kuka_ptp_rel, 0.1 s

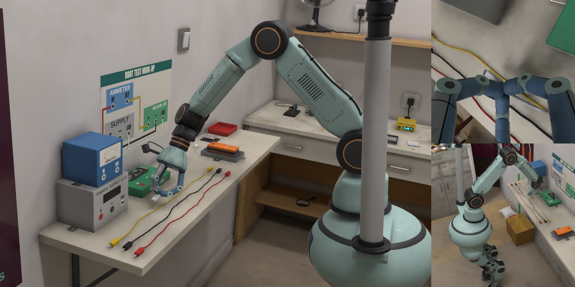R joints -1 33 104 54 42 57, 502 144 38, 10 55 -83, -15 -82 -55, 1, tips 0 -7 131, 8 3 132, -9 4 132. Torso joints 269. Base. Camera -105 1250 644, 35 -88 -33, -92 -39 7

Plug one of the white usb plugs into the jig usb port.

PTP_REL {A1 -2.42, A2 -1.64, A3 1.50, A4 0.50, A5 -1.28, A6 1.66}
GRIP(0.0)
